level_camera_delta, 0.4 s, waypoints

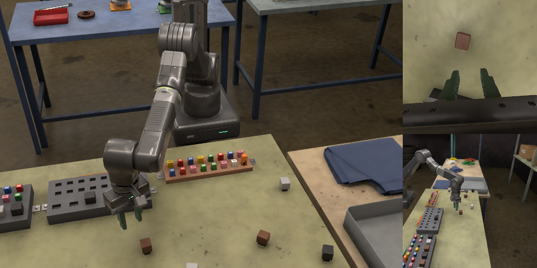R -188 886 803, 0 100 1, -79 1 -61, 35. Base. Camera 971, 0 60 80, 100 0 0

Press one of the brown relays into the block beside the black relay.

R539524467500539500500 B500500500
